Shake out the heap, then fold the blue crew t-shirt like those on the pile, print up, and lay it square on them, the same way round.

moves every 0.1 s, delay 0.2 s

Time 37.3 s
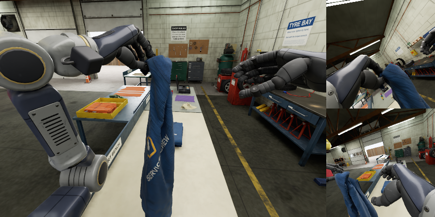C523 R545511332421548537521464591070t515505624i521589625m504589625r488590622l473591608e615567283 L494505346555554564464584459001t517463625i522447626m508448627r488452622l473451610e451573323 E506523

R485481507489502506500 L503510496498512501500
R488485505492502505500e486482510 L502506496499509501500
R494492502e490492508 L501503497499505501500
R498497500499500501500e496499504 L500501498500502500500
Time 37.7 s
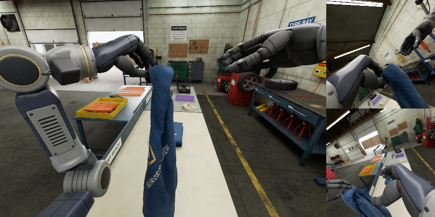C523 R538502336417547530526486595070t515505624i521589625m504589625r488590622l473591608e609553289 L496509344566557550455582466001t518463625i522447626m508448626r488452622l473451610e452577322 E506523

Re499501501
R500500498
hold
hold
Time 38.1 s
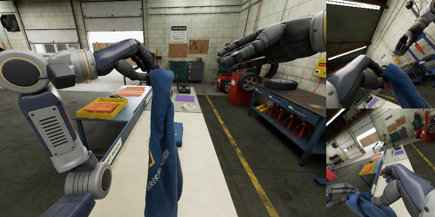C523 R537501337416546528527491596070t515505624i521589625m504589625r488590622l473591608e606551291 L496511343568557546453582468001t518463625i522447626m508448626r488452622l473451610e453579322 E506523

hold
L499499498
hold
hold
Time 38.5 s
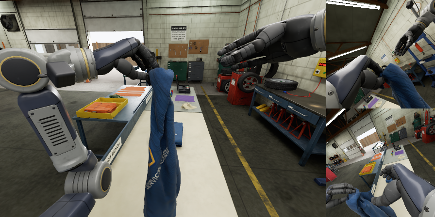C523 R537500337416546529527490596070t515505624i521589625m504589625r488590622l473591608e606551291 L496510343568557546453582468001t518463625i522447626m508448626r488452622l473451610e453578322 E506523

hold
hold
hold
hold
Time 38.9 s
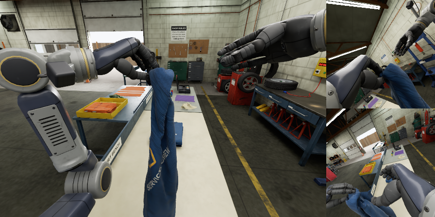C523 R537500337416546529527490596070t515505624i521589625m504589625r488590622l473591608e606551291 L496510343568557546453582468001t518463625i522447626m508448626r488452622l473451610e453578322 E506523

hold
hold
hold
hold
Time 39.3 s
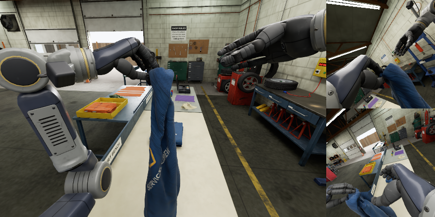C523 R537500337416546529527490596070t515505624i521589625m504589625r488590622l473591608e606551291 L496510343568557546453582468001t518463625i522447626m508448626r488452622l473451610e453578322 E506523

hold
hold
hold
hold
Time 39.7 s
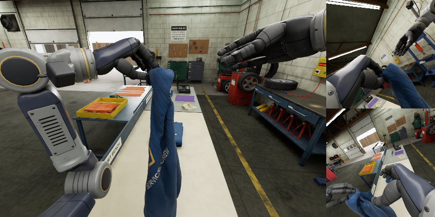C523 R537500337416546529527490596070t515505624i521589625m504589625r488590622l473591608e606551291 L496510343568557546453582468001t518463625i522447626m508448626r488452622l473451610e453578322 E506523

hold
hold
hold
hold
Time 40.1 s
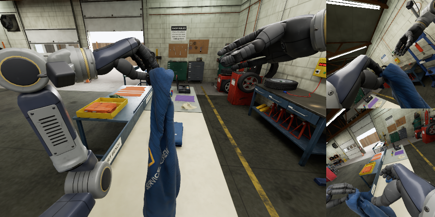C523 R537500337416546529527490596070t515505624i521589625m504589625r488590622l473591608e606551291 L496510343568557546453582468001t518463625i522447626m508448626r488452622l473451610e453578322 E506523

hold
hold
hold
hold
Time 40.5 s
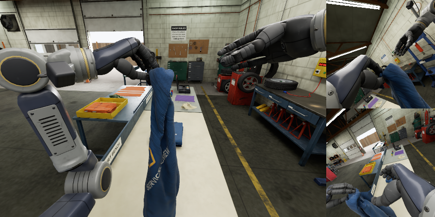C523 R537500337416546529527490596070t515505624i521589625m504589625r488590622l473591608e606551291 L496510343568557546453582468001t518463625i522447626m508448626r488452622l473451610e453578322 E506523

hold
hold
R495503497500501500500t500497500i500503500m500503500r500503500l500503499
R490506496499502500500t500488500i500511500m500511500r500511500l499509496
R486508495499502501500t500484499i500516499m500517500r500516500l499511495
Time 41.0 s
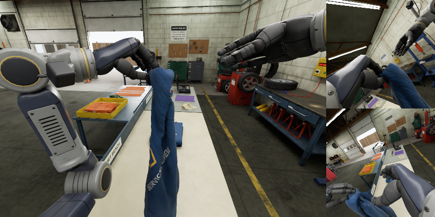C523 R537501337416545529528490596070t515505624i521590625m504589625r488590622l473592608e606551291 L496510343568557546453582468001t518463625i522447626m508448626r488452622l473451610e453578322 E506523

R483510495499502502500m500513500l500508496
R482511495498502502500l500506497
R482511496498502501500l500503498
R483511496498502501500r500501500
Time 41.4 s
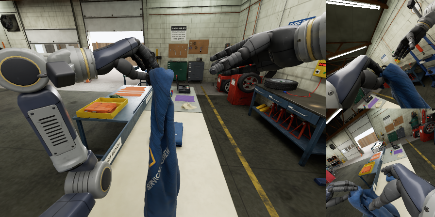C523 R531505336416544531531493595096t515489623i521606624m504605626r488606622l472602603e605552292 L496510343568557546453582468001t518463625i522447626m508448626r488452622l473451610e453578322 E506523

R483511497498502501500
R483510497498502502500
R483510498499503502500
R483510498499503501500
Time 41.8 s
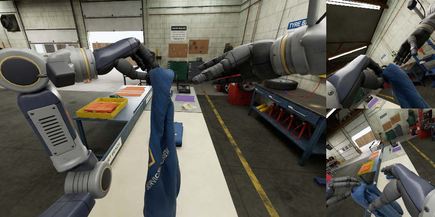C523 R523510335416544532534496594096t515488623i521606624m504606626r487607622l473602604e603552294 L496510343568557546453582468001t518463625i522447626m508448626r488452622l473451610e453578322 E506523

R483509498498502501500
R483509499e494498504
R483509500500501501500e495498503
R483508501
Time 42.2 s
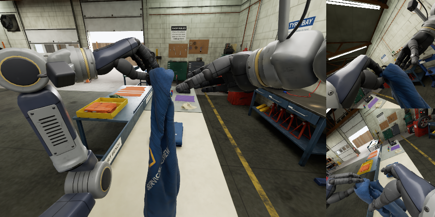C523 R516514335416543534537499593096t515488623i521606624m504606626r487607622l473602604e600552296 L496510343568557546453582468001t518463625i522447626m508448626r488452622l473451610e453578322 E506523

R483508503
R483508504
R482508506
R482508507
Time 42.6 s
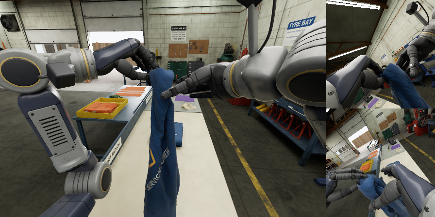C523 R508518336416542535538500592096t515488623i521606624m504606626r487607622l473602604e597551298 L496511343568557546453582468001t518463625i522447626m508448626r488452622l473451610e453578322 E506523

R484508507
R487506506
R490504504
R495501501
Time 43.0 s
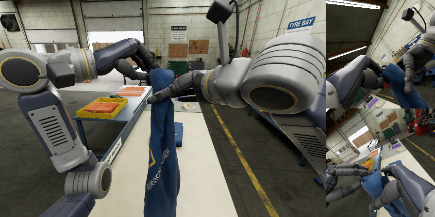C523 R501522340416542535538500593096t515488623i521606624m504606626r487607622l473602604e593552301 L496511343568557546453582468001t518463625i522447626m508448626r488452622l473451610e453578322 E506523

hold
R500499498
hold
hold
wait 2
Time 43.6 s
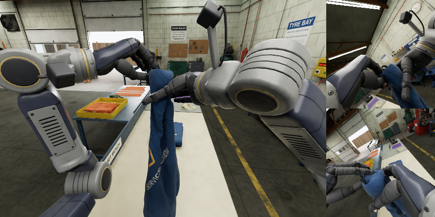C523 R499523341416542535538500593096t515488623i521606624m504606626r487607622l473602604e591552302 L496511343568557546453582468001t518463625i522447626m508448626r488452622l473451610e453578322 E506523

hold
R501499498
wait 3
Rt500509501i500495501m500495499r500495500l500495503
hold
Rt500508501i500494501m500495500r500496500l500495502
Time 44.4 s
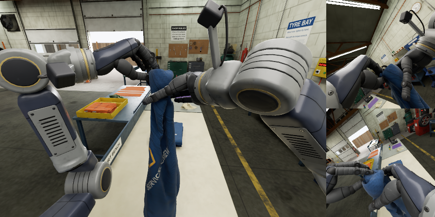C523 R499523341416542535538500593096t515489623i521606624m504606626r487607622l473601604e591552302 L496511343568557546453582468001t518463625i522447626m508448626r488452622l473451610e453578322 E506523

Rt500506500i500494500m500494500r500496500l500495502
Rt500505500m500494500r500496500l499495502
Rt500505500i500495500m500494500r500496500l499494501
Rt500505500i500495500m500494500r500496500l499496500
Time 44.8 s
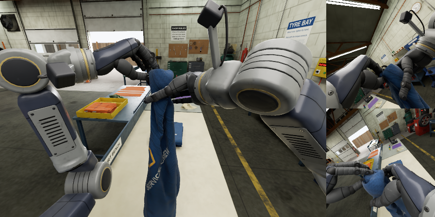C523 R499523341416542535538500593083t515500624i521597625m504598625r488600622l473591608e591552302 L496511343568557546453582468001t518463625i522447626m508448626r488452622l473451610e453578322 E506523

Rt500505500i500494500m500494500r500496500l500498500
Rt500505500i500495500m500495500r500496500l500501499
Rt500505500i500495500m500495500r500496500l499503498
Rt500505500i500495500m500495500r500496500l499503498
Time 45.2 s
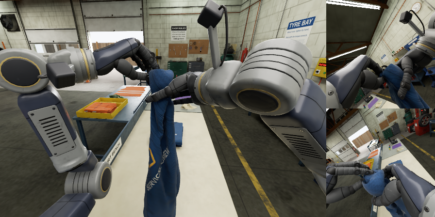C523 R499523341416542535538500593070t515505624i521590625m504591625r488595622l473583611e591552302 L496511343568557546453582468001t518463625i522447626m508448626r488452622l473451610e453578322 E506523

Rt500504500i500495500m500495500r500495500l499506498
Rt500504500i500495500m500495500r500495500l499508498
Rt500504500i500495500m500495500r500495500
Rt500504500i500495500m500495500r500495500
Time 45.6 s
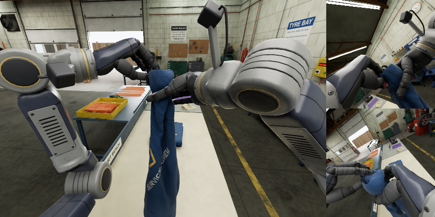C523 R499523341416542535538500593059t515511624i521584625m504585625r488590622l473583611e591552302 L496511343568557546453582468001t518463625i522447626m508448626r488452622l473451610e453578322 E506523

Rt500504500i500495500m500495500r500495500
Rt500504500i500495500m500495500r500495500
Ri500495500m500496500r500495500
Rt500503500i500495500m500496500r500495500
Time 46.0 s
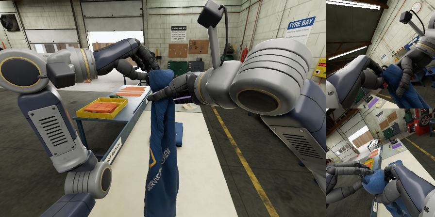C523 R499523341416542535538500593048t515515624i521578625m504579625r488584622l472590609e591552302 L496511343568557546453582468001t518463625i522447626m508448626r488452622l473451610e453578322 E506523

Rt500503500i500495500m500496500r500495500
Rt500503500i500495500m500496500r500495500
Rt500504500i500495500m500496500r500495500
Ri500495500m500496500r500495500
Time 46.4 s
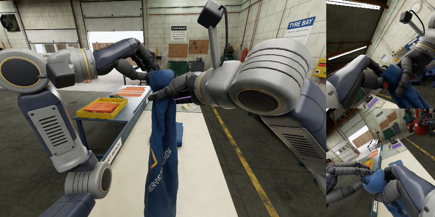C523 R499523341416542535538500593040t515518624i521572625m504573625r488577622l472590609e591552302 L496511343568557546453582468001t518463625i522447626m508448626r488452622l473451610e453578322 E506523

Rt500504500i500495500m500496500r500495500
Rt500504500i500495500m500496500r500495500
Rt500504500i500495500m500496500r500495500
Rt500504500i500495500m500496500r500494500
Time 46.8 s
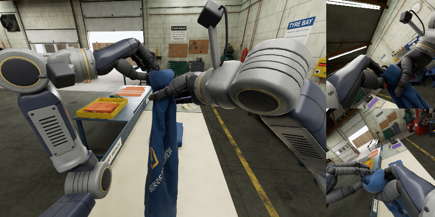C523 R499523341416542535538500593030t515522624i521566625m504568625r488571622l472590609e591552302 L496511343568557546453582468001t518463625i522447626m508448626r488452622l473451610e453578322 E506523

Rt500504500i500495500m500496500r500494500
Rt500505500i500494500m500496500r500494500
Rt500505500i500494500m500496500r500494500
Rt500505500i500494500m500496500r500494500
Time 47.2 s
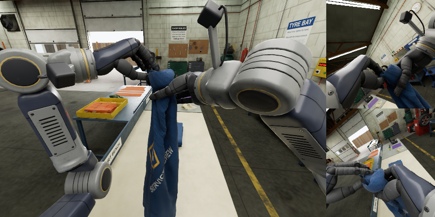C523 R499523341416542535538500592021t515526625i521560626m504564625r488565622l472590609e591552302 L496511343568557546453582468001t518463625i522447626m508448626r488452622l473451610e453578322 E506523

Rt500505500i500493500m500495501r500494500
Rt500505500i500493499m500495500r500494499
Rt500505500i500492498m500495500r500494499
Rt500506499m500494499r500494500
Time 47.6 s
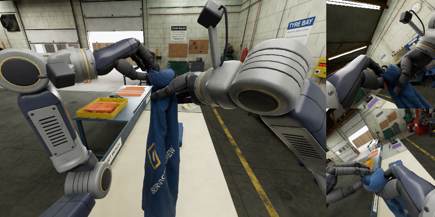C523 R499523341416542535538500592010t515531625i521554627m504558626r488558622l472590609e591552302 L496511343568557546453582468001t518463625i522447626m508448626r488452622l473451610e453578322 E506523

Rt500507499m500495500r500495500
Rt500503499i500498499m500495500r500495500
Rm500494500r500495499
Rt500504499m500496499
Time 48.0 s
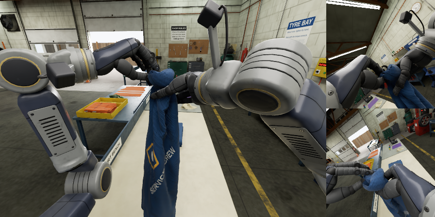C523 R499523341416542535538500592005t515532625i521551626m504553626r488552622l472590609e591552302 L496511343568557546453582468001t518463625i522447626m508448626r488452622l473451610e453578322 E506523

Rt501519494i499491496m500496497
Rt503532487i498484493m500494495r500498500l500499500
Rt505541480i497479490m501490494
Rm501490494l500498500
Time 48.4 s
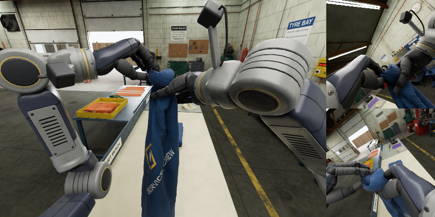C523 R499523341416542535538500593003t515533625i521551625m504551626r487549622l472590609e591552302 L496511343568557546453582468001t518463625i522447626m508448626r488452622l473451610e453578322 E506523

Rt505538481l500498501
Rl500497501
hold
Ri497478489m501488494l501500500
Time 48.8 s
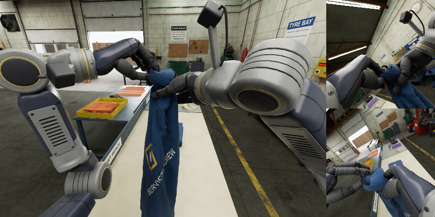C523 R499523341416542535538500592002t515535624i522551626m504552626r487549623l472587610e591552302 L496511343568557546453582468001t518463625i522447626m508448626r488452622l473451610e453578322 E506523

Rl501501500
hold
Rl500501500
hold
Rt506537481
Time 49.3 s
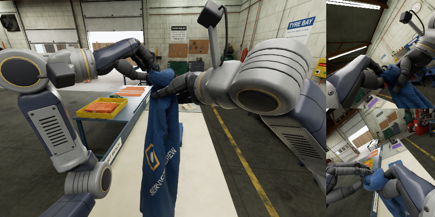C523 R499523341416542535538500592001t514536624i521551626m502552626r487549623l472587610e591552302 L496511343568557546453582468001t518463625i522447626m508448626r488452622l473451610e453578322 E506523

hold
hold
hold
hold
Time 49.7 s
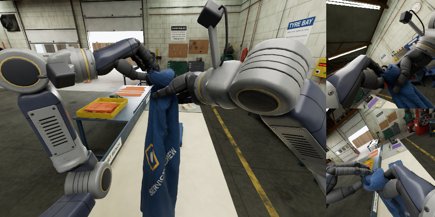C523 R499523341416542535538500592001t514536624i521551626m502552626r487549623l472588610e591552302 L496511343568557546453582468001t518463625i522447626m508448626r488452622l473451610e453578322 E506523

hold
hold
hold
hold
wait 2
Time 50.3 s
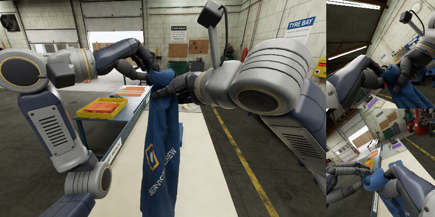C523 R499523341416542535538500592001t514536624i521551626m502552626r487549623l472588610e591552302 L496511343568557546453582468001t518463625i522447626m508448626r488452622l473451610e453578322 E506523

hold
Lt503462480i497522489m497513493
Lt501474488i498512495m497506496r499493501l497493501
Lt498501498i499488500m498483500r499480502l496479502
Lt498524500i499471500m500469501r500466500l498470501
Lt498532500i500476499m501473500r500473500l502472499
Li500479498r501486498l503483498
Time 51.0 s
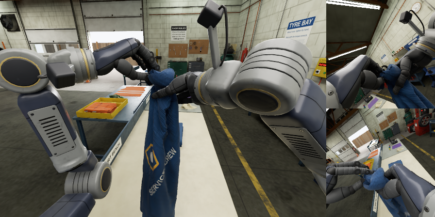C523 R499523341416542535538500592001t514536624i521551626m502552626r487549623l472588610e591552302 L496511343568557546453582468002t517462624i521443627m504446625r487445623l470443611e453578322 E506523

Lt500511500i500492499m501492499r501493498l502491498
Li500497500
Lt500499500
Lr500499500
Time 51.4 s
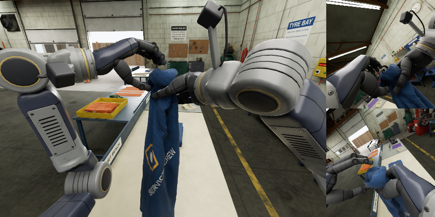C523 R499523341416542535538500592001t514536624i521551626m502552626r487549623l472588610e591552302 L496510343568557546453582468061t515492624i521415625m504418625r488417622l472414610e453578322 E506523

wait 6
L501499498
hold
hold
hold
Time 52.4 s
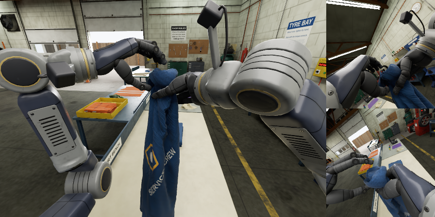C523 R499523341416542535538500592001t514536624i521551626m502552626r487549623l472588610e591552302 L497510343568557546453582468060t515491624i521416626m504416625r488415621l472413609e453578322 E506523

R504498498 L488497493
R509497498e506500496 L475494488
R512495498e509499494 L465494484
R514492497 L462496484499500500500e472493499
R514490498500498501500 L466502488495499495500e468504496
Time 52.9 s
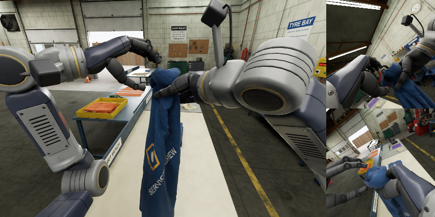C523 R502522341416542535538500592001t514536624i521551626m502552626r487549623l472588610e593552300 L489509340568557546453582468060t515491624i521416626m504416625r488415621l472413609e448575322 E506523

R511490500500496502500 L472510494491497491500e473519494
R510488502500495502500 L477519499490497489500e479530491
R510486501501495502500 L478526502489497488500
R509484500501494503500 L480532504489496488500
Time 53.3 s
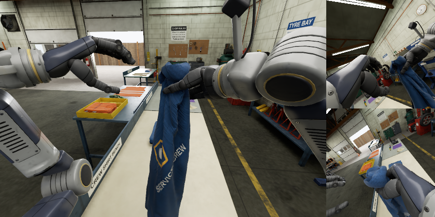C523 R507518341414540532534500594001t514536624i521551626m502552626r487549623l472588610e597554299 L476512336572555544462583459060t515491624i521416626m504416625r488415621l472413609e436582320 E506523

R508483500501494503500 L482536505489496488500
R507483499501495503500 L485538506489496488500
R506484499501495503500 L487537506489497489500
R506484500501495503500 L491534506489497489500
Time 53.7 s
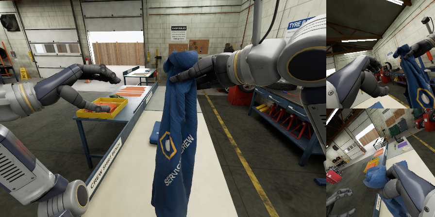C523 R510512341411537525527500596001t514536624i521551626m502552626r487549623l472588610e597555299 L468524338578548540478581446060t515491624i521416626m504416625r488415621l472413609e436596315 E506523

R506486501500495502500 L495530506488497490500
R505486500500495502500 L498527506486499493500
R505487500500496502500 L499525506485500494500
R505487500501496502500 L500525506484500494500
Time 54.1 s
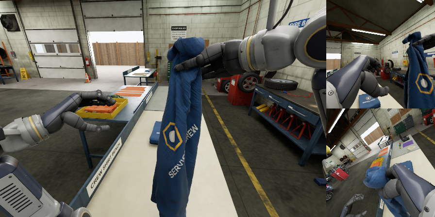C523 R513506342408534519520500598001t514536624i521551626m502552626r487548623l472588610e596555300 L464539341584541536494572431060t515491624i521416626m504416625r488415621l472413609e441612306 E506523

R504487500501496502500 L501524506484500495500
R504487500500496502500 L502523506485500495500
R505488501500496502500 L504523507485500495500
R504488501500496502500 L505523507485500495500
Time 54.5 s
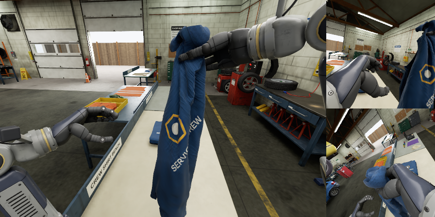C523 R515500342406531513513500599001t515536624i521551626m502552626r487548623l472588610e595554300 L464550344588540526500554416060t515491624i521416626m504416625r488415621l472413609e442618301 E506523

R504488500500496502500 L507523507484500495500
R503488500500496501500 L509522507484500495500
R503488500500496501500 L511522507485500495500
R503489500500496502500e498495500 L513521508485500494500
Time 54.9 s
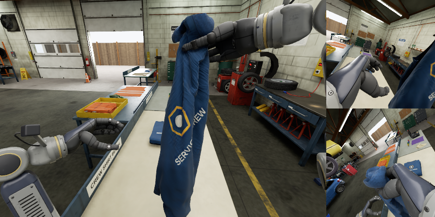C523 R516495343404528507507501600001t515536624i521551626m502552626r487548623l472588610e593552301 L466561347591538517504533406060t515491624i521416626m504416625r488415621l472413609e445622297 E506523

R502490500500497502500 L514520508485500494500
R502492500500497501500 L514516506488500496500
R501493499501498501500 L511511505491499497500
R500496499500499501500 L506506502495500498500
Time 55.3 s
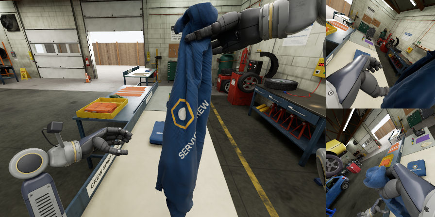C523 R518490344403526501501501600001t515536624i521551626m502552626r487548622l472588610e591549301 L473571352594532507505507400060t515491624i521416626m504416625r488415621l472413609e449626292 E506523

hold
hold
hold
hold
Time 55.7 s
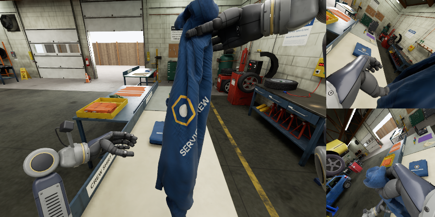C523 R518488344403525499500501600001t515536624i521551626m502552626r487548622l472588610e591549301 L475574353595530505505500400060t515491624i521416626m504416625r488415621l472413609e450627292 E506523

hold
hold
R500499498
hold
hold
